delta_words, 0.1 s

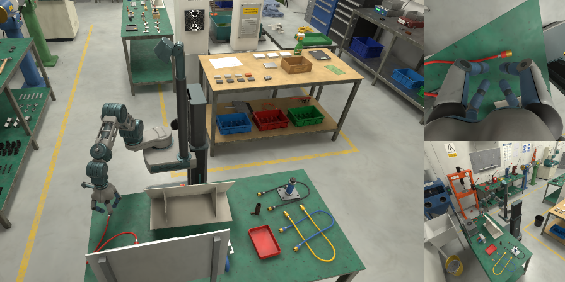R -466 1170 825, -1 100 -4, 85 3 53, 36, tips 0 -27 157, 27 0 157, 0 28 157, -28 0 158. Base. Camera 1271, 2 66 75, 100 -4 0

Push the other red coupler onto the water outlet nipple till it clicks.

R left 4 down 17 away 4 ccw 10 close 1t500500500i500500500m500500500r500500500 B500500500
